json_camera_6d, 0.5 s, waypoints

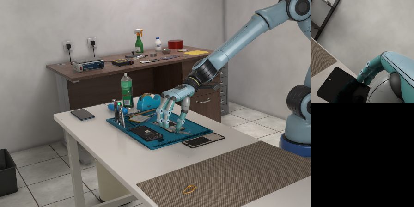R 58 76 1487, -25 97 2, -72 -17 -67, 55, tips 17 17 148, 28 87 150, 7 91 149, -12 51 67, -26 50 61. Camera 615, -7 -96 -29
{"arm": {"position": [0.058, 0.076, 1.487], "rotation": [0.649, 0.182, -0.739, -0.719, -0.170, -0.673], "gripper": 0.055, "thumb": [0.017, 0.017, 0.148], "index": [0.028, 0.087, 0.150], "middle": [0.007, 0.091, 0.149], "ring": [-0.012, 0.051, 0.067], "little": [-0.026, 0.050, 0.061]}}

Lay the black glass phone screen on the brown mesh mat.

{"arm": {"position": [0.190, 0.139, 1.342], "rotation": [0.851, 0.112, -0.513, -0.522, 0.078, -0.849], "gripper": 0.040, "thumb": [0.018, 0.028, 0.147], "index": [0.027, 0.081, 0.149], "middle": [0.007, 0.088, 0.148], "ring": [-0.013, 0.051, 0.066], "little": [-0.026, 0.050, 0.061]}}
